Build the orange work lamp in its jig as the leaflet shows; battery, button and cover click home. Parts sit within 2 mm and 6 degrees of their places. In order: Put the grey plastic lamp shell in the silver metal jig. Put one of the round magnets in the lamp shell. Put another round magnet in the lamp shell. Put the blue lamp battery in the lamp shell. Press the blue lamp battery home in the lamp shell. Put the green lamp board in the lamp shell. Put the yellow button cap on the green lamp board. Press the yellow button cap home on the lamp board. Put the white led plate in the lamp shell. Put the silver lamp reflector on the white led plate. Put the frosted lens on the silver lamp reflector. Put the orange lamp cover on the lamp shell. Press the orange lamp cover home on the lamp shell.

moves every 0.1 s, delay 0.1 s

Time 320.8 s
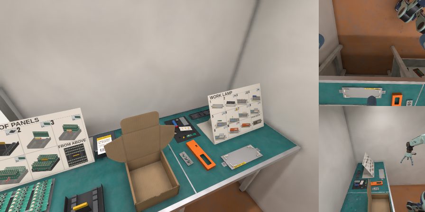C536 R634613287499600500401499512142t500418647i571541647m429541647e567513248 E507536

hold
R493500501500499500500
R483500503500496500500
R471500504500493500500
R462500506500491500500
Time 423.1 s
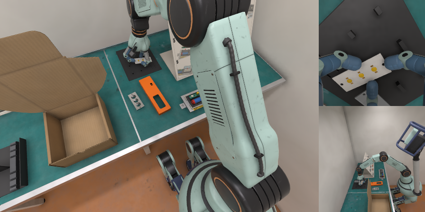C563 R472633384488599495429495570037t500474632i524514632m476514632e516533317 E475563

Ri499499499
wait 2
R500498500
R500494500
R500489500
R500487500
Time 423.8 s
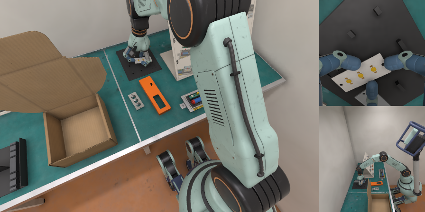C563 R472631384488599495429495570037t500474632i524513632m476514632e517533317 E475563

R500486500
R500488500
R500493500
hold
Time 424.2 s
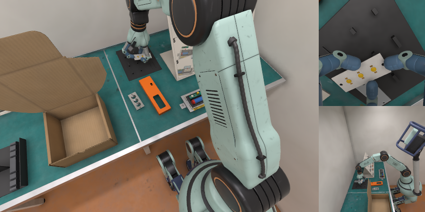C563 R472626384488599495429495570037t500474632i524513632m476514632e517531316 E475563

hold
hold
R502491496501503500500
R504483490501508500500i499500500m500498500
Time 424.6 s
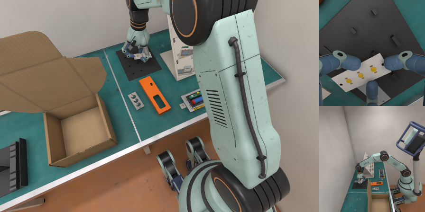C563 R473624383488599495430495571037t500474632i524513632m476514632e518530314 E475563

R510484475500519500500
R517490462500530499500
R522494454500538498500
R525497452499540498500
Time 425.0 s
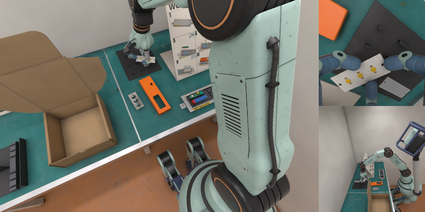C563 R479619369489599501465495593037t500474632i523514632m476513633e524517301 E475563

R531499455499542499500
R536500460499542499500
R540500465498542498500
R544500469498542498500t500502499i499499499m502499499
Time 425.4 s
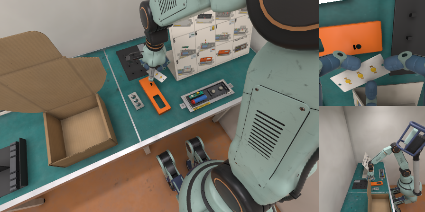C563 R495619351493600506527496596037t500474632i523514632m476513633e533507285 E475563

R547500473498542499500
R550500476497542499500
R552499479497542499500
R553499483498542499500
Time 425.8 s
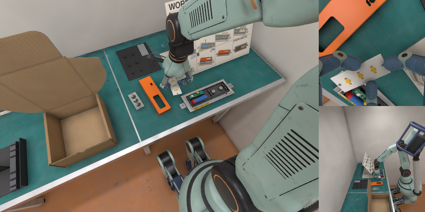C563 R517619340498600506579498561037t500475632i523513632m476513632e540502272 E475563

R553500488498542499500
R554500493497542499500
R554500500497542499500
R554500506497542499500
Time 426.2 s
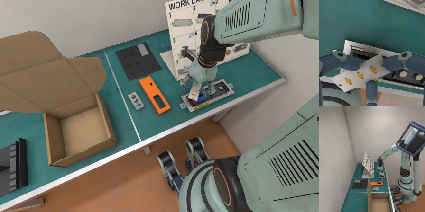C563 R540619336501600503600499502037t500475632i523513632m476513632e540501267 E475563

R550501511498538500500
R546502514499534500500
R539505513499528500500
R529510510499521499500
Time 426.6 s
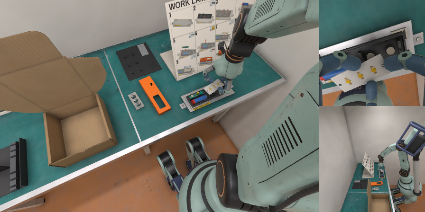C563 R559620341500600500588500452037t500475632i523513632m476513632e540503276 E475563

R518514507499514499500
R508514504500506499500
R503509502
hold
